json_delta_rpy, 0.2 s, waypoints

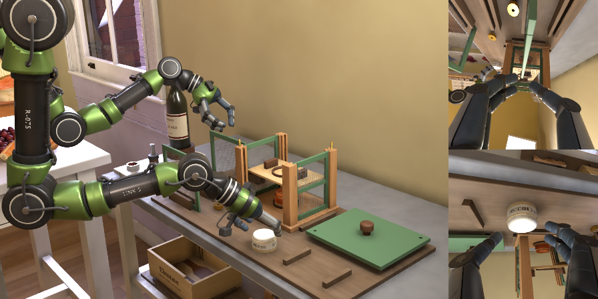R 471 -371 71, 59 18 -79, -30 95 0, 69, tips 0 -43 146, 12 43 146, -12 42 146. L 630 -12 210, 3 -77 -64, 100 5 0, 18, tips 0 18 145, 12 -17 146, -12 -17 147. Base. Camera -236 -1290 688, 52 78 -34, 82 -57 -6

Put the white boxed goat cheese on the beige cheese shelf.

{"right": {"position": {"x": 5.0, "y": 0.5, "z": -23.7}, "grip": 0.48, "thumb": {"thumb_x": 0.0, "thumb_y": 7.0, "thumb_z": -1.0}, "index": {"index_x": 0.0, "index_y": -5.0, "index_z": 0.0}, "middle": {"middle_x": 0.0, "middle_y": -5.0, "middle_z": 0.0}}, "left": {"position": {"x": 0.1, "y": 0.0, "z": 0.0}, "index": {"index_x": 0.0, "index_y": -0.4, "index_z": 0.0}, "middle": {"middle_x": 0.0, "middle_y": 0.3, "middle_z": 0.0}}, "base": {"forward": 0.0, "left": 0.1, "turn_left": 0.0}}
